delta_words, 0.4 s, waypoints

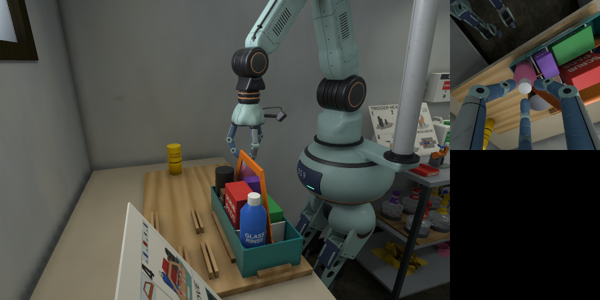R 65 255 687, 0 100 0, -69 0 -72, 35, tips 0 -26 146, 22 13 147, -22 13 146. Base. Camera 455, 0 33 94, 100 0 0

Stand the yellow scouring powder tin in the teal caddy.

R left 2 up 7 away 8 cw 1 open 16t500488500i511506500m489506500 B500500500
